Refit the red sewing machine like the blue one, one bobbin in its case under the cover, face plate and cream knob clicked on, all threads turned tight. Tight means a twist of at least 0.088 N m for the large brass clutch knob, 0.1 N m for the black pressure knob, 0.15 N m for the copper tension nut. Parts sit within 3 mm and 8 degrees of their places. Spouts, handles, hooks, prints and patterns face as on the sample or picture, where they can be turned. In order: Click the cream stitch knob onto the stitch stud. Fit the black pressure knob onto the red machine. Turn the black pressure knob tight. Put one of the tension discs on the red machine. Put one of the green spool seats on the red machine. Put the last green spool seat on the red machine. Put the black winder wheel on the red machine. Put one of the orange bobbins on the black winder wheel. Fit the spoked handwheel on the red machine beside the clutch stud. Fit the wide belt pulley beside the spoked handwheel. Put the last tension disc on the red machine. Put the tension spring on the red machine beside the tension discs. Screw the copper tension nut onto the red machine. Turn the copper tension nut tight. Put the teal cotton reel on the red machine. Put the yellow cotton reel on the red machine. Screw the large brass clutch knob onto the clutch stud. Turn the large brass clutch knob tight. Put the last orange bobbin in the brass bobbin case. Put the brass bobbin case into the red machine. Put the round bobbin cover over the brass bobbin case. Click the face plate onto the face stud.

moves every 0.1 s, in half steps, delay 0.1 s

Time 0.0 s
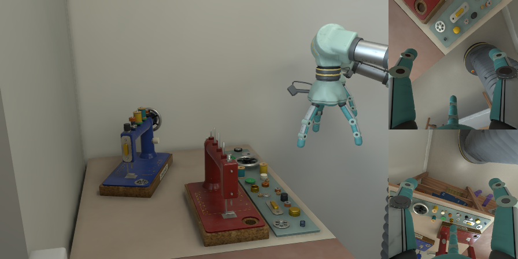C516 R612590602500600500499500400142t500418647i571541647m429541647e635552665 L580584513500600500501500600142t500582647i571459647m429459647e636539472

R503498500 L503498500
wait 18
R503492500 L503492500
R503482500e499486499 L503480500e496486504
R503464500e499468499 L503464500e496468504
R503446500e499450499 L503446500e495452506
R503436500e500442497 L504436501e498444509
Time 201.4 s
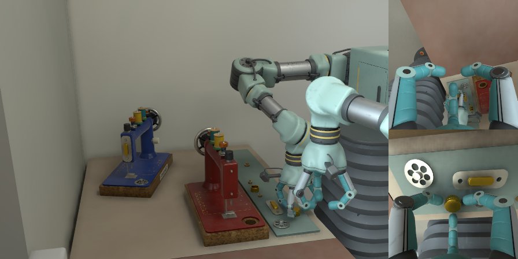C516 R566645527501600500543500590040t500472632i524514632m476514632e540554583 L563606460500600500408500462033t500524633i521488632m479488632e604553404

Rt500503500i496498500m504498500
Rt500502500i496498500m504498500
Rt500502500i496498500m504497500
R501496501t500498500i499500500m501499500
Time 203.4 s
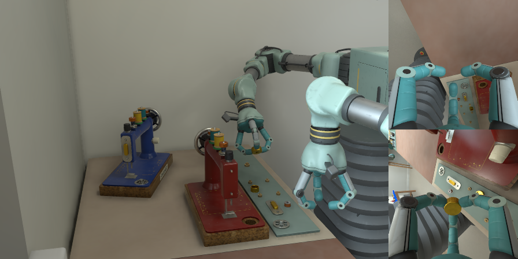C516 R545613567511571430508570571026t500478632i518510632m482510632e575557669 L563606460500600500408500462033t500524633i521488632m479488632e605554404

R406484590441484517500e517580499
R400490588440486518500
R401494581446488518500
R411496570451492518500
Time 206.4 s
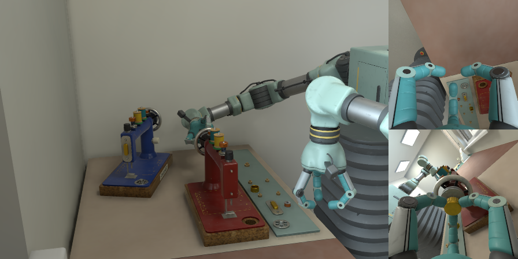C516 R507607587516500401476597496026t500478631i518510632m482510632e565586652 L563606461500600500408500462033t500524633i521488632m479488632e605554404

R504498490
R505498491
hold
hold
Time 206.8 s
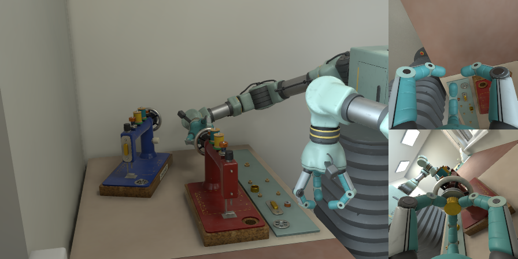C516 R507606585516499401476597496026t500478631i518509632m482510632e565587652 L563606461500600500408500462033t500524633i521488632m479488632e605554404

R504498498501500493500
R504498498508500453500t500512493i484492489m515490489
R504498498516500406500t500513492i483491488m516489488e490482499
R503498497523500372500
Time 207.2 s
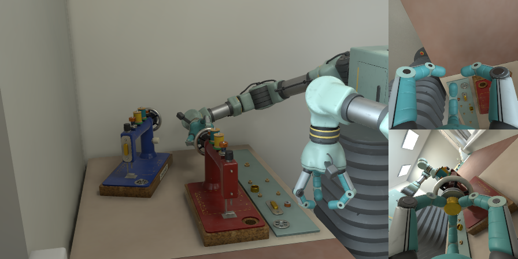C516 R507607585516499401491600498026t500478631i518509631m482510632e565587652 L563606461500600500408500462033t500524633i521488632m479488632e605554404

R503496497525500360500
R503496497524500359500
R503496497524500359500
R503496497524498359500
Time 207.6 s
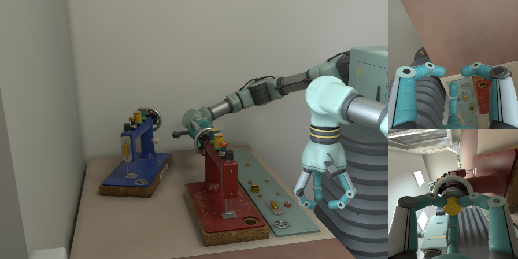C516 R507606585515500401560580509026t500478631i518509631m482510632e564583653 L563606461500600500408500462033t500524633i521488632m479488632e605554404

R503496497524498359500e487476493
R503496497524498359500
R503498497524500359500
R503498497524500359500e484476491
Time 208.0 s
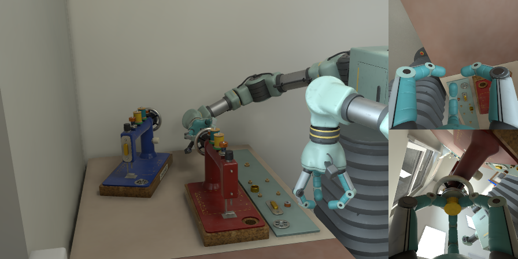C516 R507606585515500401599494515026t500478631i518509631m482510632e563579653 L563606461500600500408500462033t500524633i521488632m479488632e605554404

R503498497524500359500
R503498497524498359500
R501498496522498358500
R501498496524498356500e479478481
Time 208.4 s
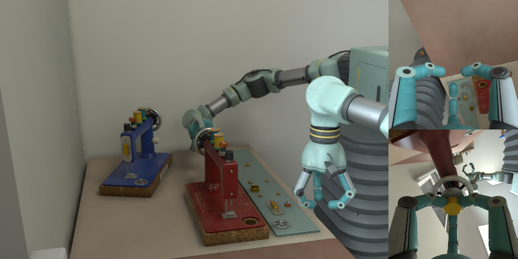C516 R507606585515500401559420509026t500478631i518509631m482510632e561574653 L563606461500600500408500462033t500524633i521488632m479488632e605554404

R503498497525500357500
R503498497524498359500
R503498497524500359500
R503500497522498358500e476480473
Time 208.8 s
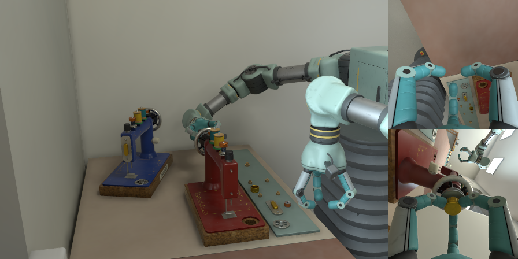C516 R507606585515500401476403497026t500478631i518509632m482510632e558570651 L563606461500600500408500462033t500524633i521488632m479488632e605554404

R503500497524500359500
R503500497522498360500
R503498497523500363500e488488484
R503498497521498365500e489502485
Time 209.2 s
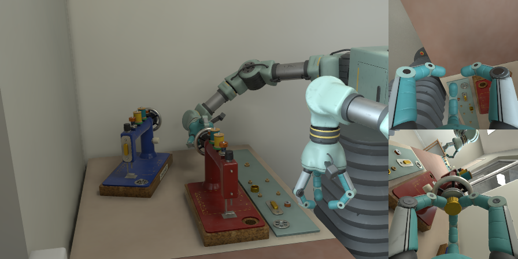C516 R507606585515500401411456487026t500478631i518509632m483510632e555565648 L563606461500600500408500462033t500524633i521488632m479488632e605554404

R503498497523500366500e498504496
R503498497523498366500e495512493
R503498497523500366500
R503498497515500397500t500513493m515487488
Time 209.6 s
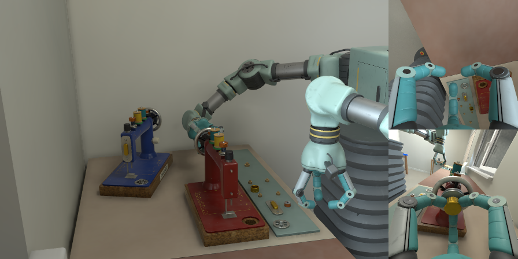C516 R507606585516500401408536485026t500478631i519509632m483510632e555564648 L563606461500600500408500462033t500524633i521488632m479488632e605554404

R503498497510500442500
hold
hold
hold
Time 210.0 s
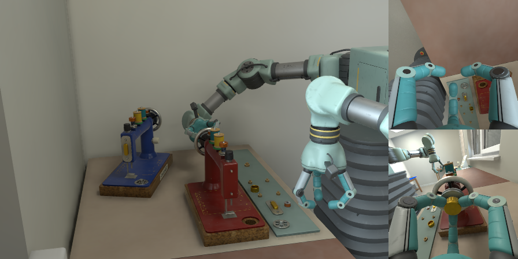C516 R507606585516500401427568488026t500478631i518509632m482510632e554564647 L563606461500600500408500462033t500524633i521488632m479488632e605554404

R503496500500500500500
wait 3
R504498498500500503500t500510495i486494491m512490491
R504498498499500504500t500503498i495498497m504496497
R504498498500500506500t500499500i501500500m499500500e501512501
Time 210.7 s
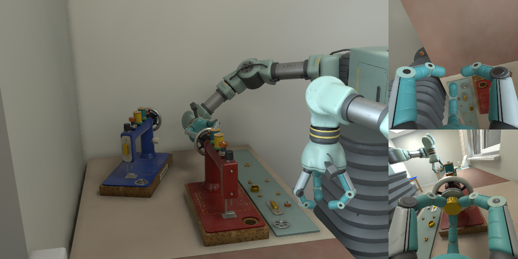C516 R507606585516500401427568488026t500478631i518509632m482510632e554564647 L563606461500600500408500462033t500524633i521488632m479488632e605554404

R504498498498502511500t500498500i502501500m498501500e507514507
R504498498492502550500t500497500i503501500m497502500
R503496500484500594500t500496500i503502500m497502500
R503496500480500628500
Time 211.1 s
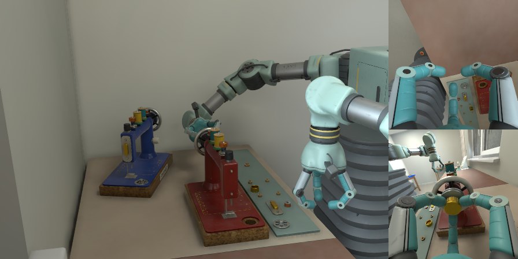C516 R507607585515500401421560488031t500476631i520510632m480511632e555565648 L563606461500600500408500462033t500524633i521488632m479488632e605554404

R503496500477500637500t500499500
R503496500476502638500i501501500m498501500
R503496500476500638500t500500501i501502501
R503496500476500638500t500500501
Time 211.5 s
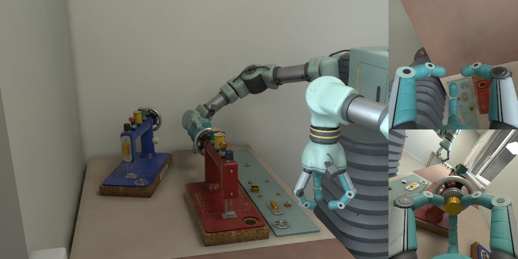C516 R507606585515500401402484485036t500473631i523512632m478512632e558570651 L563606461500600500408500462033t500524633i521488632m479488632e605554404

R503496500478500640500m499501501e507524501
R503496500478500640500
R503496500478502640500
R504498501476500638500
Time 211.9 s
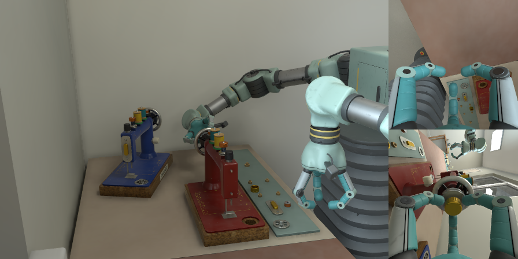C516 R507606585516500401448415492038t500473632i523513633m476513633e560574653 L563606461500600500408500462033t500524633i521488632m479488632e605554404

R504498501476500638500
R504498501476500638500e504522496
R503496500476502638500
R503496500476502638500
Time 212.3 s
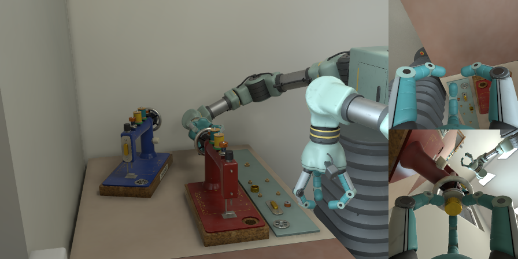C516 R507606585516500401519402503038t500473632i523513633m476513633e562579653 L563606461500600500408500462033t500524633i521488632m479488632e605554404

R504498498478500640500
R504498498478500640500
R503498500478500640500
R503498500476502638500
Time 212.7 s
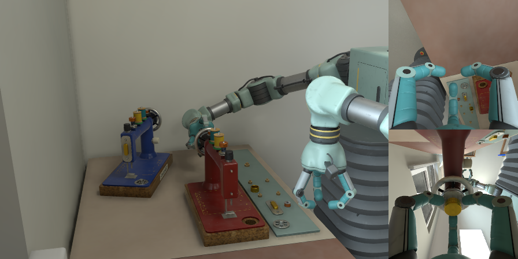C516 R507606585516500401586451514038t500473632i523513633m476513633e564583653 L563606461500600500408500462033t500524633i521488632m479488632e605554404

R503498500476502638500e504520493
R503498500476500638500
R503498500478500640500t500505500i496498500m504498500
R501498499478500640500i495498500m505498500
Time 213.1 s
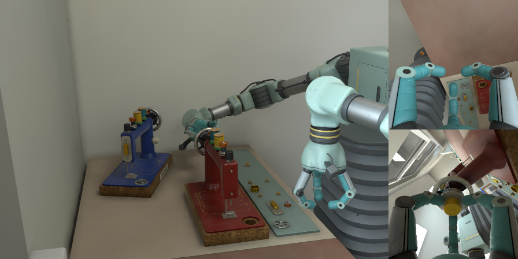C516 R507607585515500401589543514038t500473632i523513633m476513633e565586653 L563606461500600500408500462033t500524633i521488632m479488632e605554404

R501498499480502623500t500505500i495498500m505497500
R503496500492500544500t500499500i495497500m505497500
R504498501508500453500i496497500m500499500
R504496498518500386500t500498500i498499500m500500499e489480500
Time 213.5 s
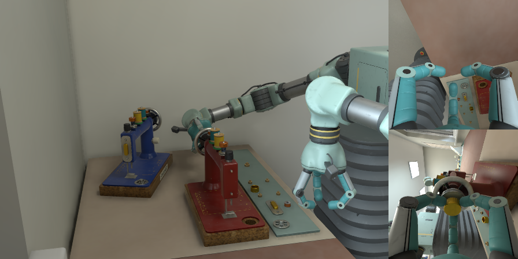C516 R507607585515500401539592506029t500477633i518511633m480511633e566589652 L563606461500600500408500462033t500524633i521488632m479488632e605554404

R504496498523500363500t500506497i493497495m507496495
R504494498524500362500t500511494i486492489m516491489
R503494500524500362500t500515492i481489485m520488485
R501494501524500362500i482490486
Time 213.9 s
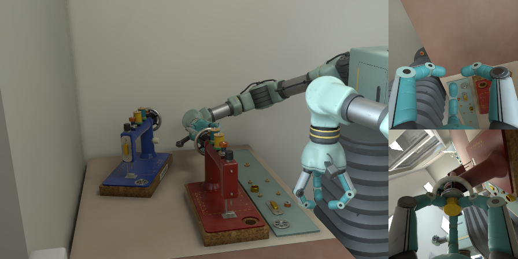C516 R507607585515500401591540514026t500477632i517509632m482511632e565586653 L563606461500600500408500462033t500524633i521488632m479488632e605554404

R501496501522500360500
R501496501522500360500t500512493
R501496501522500360500e486476495
R500496500522500360500
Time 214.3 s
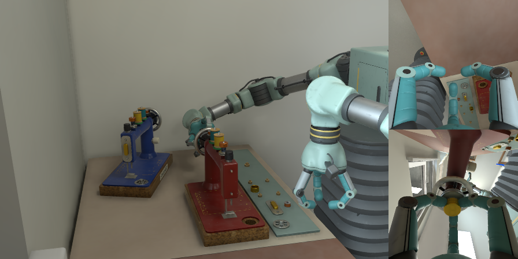C516 R508606585515500401589457514026t500478631i516510632m482511632e564583654 L563606461500600500408500462033t500524633i521488632m479488632e605554404

R500496500522498360500
R500498500522498360500
R499498501524498362500
R499498501524500362500
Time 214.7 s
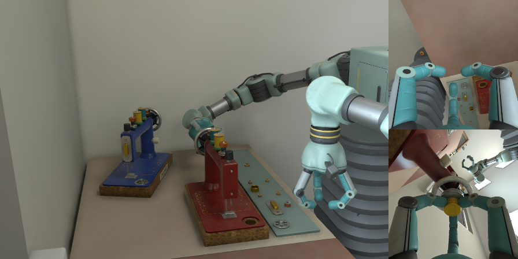C516 R508606585515499401526403505026t500478631i516510632m482511632e562578653 L563606461500600500408500462033t500524633i521488632m479488632e605554404

R500500500524500362500e481474488
R500500500522500360500
R500500500522498360500
R500502500524498359500
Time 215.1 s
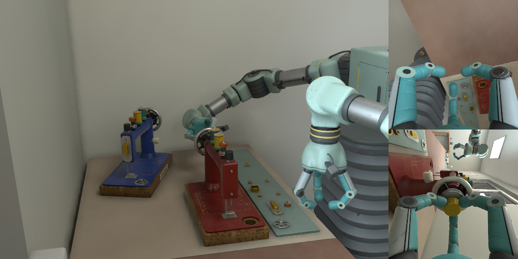C516 R507606584515500401454412493026t500478631i517510632m482511632e560574653 L563606461500600500408500462033t500524633i521488632m479488632e605554404

R501502501524498359500
R501502501524500362500
R503502500524500362500e482476481
R504502501524500362500
